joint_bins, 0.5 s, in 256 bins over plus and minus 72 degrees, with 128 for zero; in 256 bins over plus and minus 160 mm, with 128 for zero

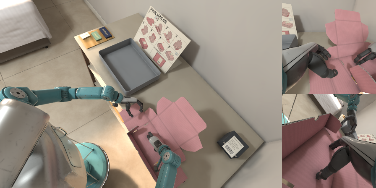R joints 60 50 -61 87 97 -59 -67, 524 -229 815, 16 1 -99, 7 100 2, 96, tips 15 -11 122, 21 105 124, 4 106 125. L joints 39 18 -41 99 37 -52 54, 542 -19 864, -4 -71 -70, -100 8 -3, 50, tips 15 -14 124, 21 -80 125, 4 -80 125. Torso joints 263. Base. Camera 304 -245 1767, 34 31 -89, 79 -60 9

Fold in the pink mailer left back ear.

128 128 128 128 128 128 128 230 128 128 128 129 128 127 128 128 128 155 111 128 61 165 146 85 133 128 128 128 128 128 128 128 128 128 128 128 128 128
